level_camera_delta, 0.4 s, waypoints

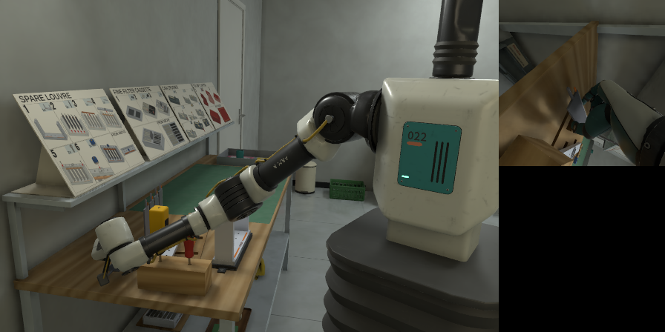R -358 532 1014, 29 63 72, -95 14 27, 25, tips 15 19 124, 14 74 125, 7 44 64, -10 41 57, -22 41 52. Base. Camera 580, 1 23 97, 100 -2 0

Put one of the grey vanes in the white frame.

R500487500500500500485t501517496i502482496m500501500r499501499l500501499 B500500500
